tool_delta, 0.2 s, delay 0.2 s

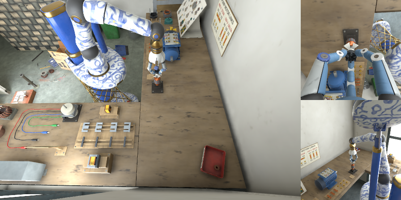R 6 641 586, 0 100 0, -84 0 55, 23, tips 0 -19 146, 17 10 146, -16 10 146. Base. Camera 812, -5 86 51, 100 5 0

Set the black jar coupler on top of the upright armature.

R501499501500500526485t500514494i484488491m517488491 B500500500
